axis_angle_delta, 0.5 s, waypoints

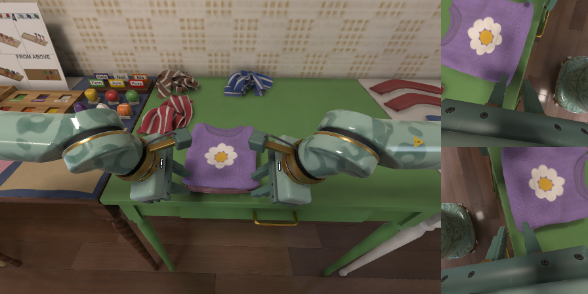R 445 -78 887, 29 39 -87, 96 -6 29, 28. L 450 79 887, 29 -40 -87, -95 -5 -30, 28. Base. Head 0 46. Camera 200 0 1254, 69 0 -72, 0 -100 0

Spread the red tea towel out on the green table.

right position: 1.7 -3.7 5.1; rotation: -0.33 0.93 0.14 12.4; gripper: 3.1
left position: 1.7 3.7 5.0; rotation: 0.33 0.93 -0.16 12.3; gripper: 3.1
base: 0.0 0.0 0.0
